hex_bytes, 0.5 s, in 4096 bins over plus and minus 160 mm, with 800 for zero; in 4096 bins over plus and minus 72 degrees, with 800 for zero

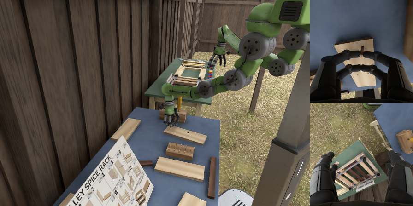R 486 425 1564, -4 100 4, -79 -1 -61, 126, tips 18 -74 147, 18 74 147, -18 74 147, -18 -74 147. L 141 751 1211, 16 98 -13, 65 0 76, 3, tips 18 10 131, 18 -9 131, -18 -6 129, -18 6 129. Base. Camera 790, 1 43 90, 100 -3 0

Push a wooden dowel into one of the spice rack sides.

80080080080080080000080080080080080080080080080080080080081180385F800800800FFF800800800800800800800800800800800800800800800
